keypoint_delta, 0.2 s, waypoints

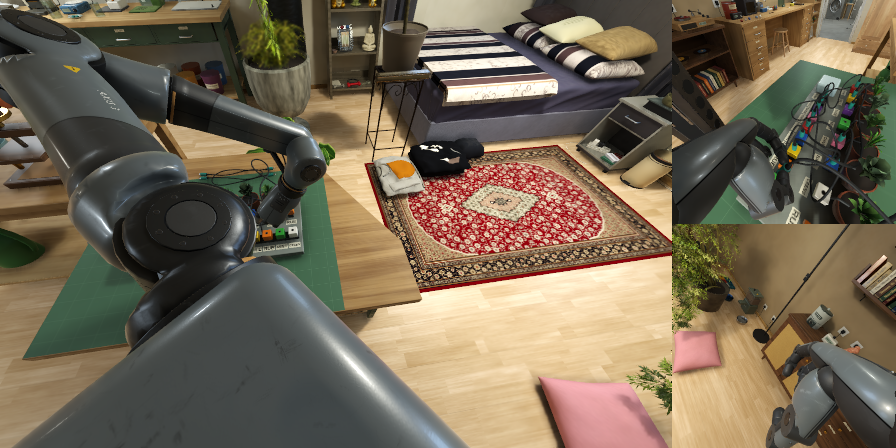R 480 324 -55, -1 100 -1, 58 0 -82, 28, tips 17 16 108, 27 77 109, 6 44 75, -13 40 67. L -183 485 389, -29 83 49, 51 -30 81, 0, tips 16 -34 107, 25 -56 109, 6 -45 63, -14 -43 56. Base. Head 43 54. Camera 622, 0 81 58, 100 0 0

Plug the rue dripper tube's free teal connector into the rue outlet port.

R500500499503501497497501504t500500500i500500500m500500500r500500500 L501554461471449541458449539t503485493i499516488m500500500r500500500 B500500500
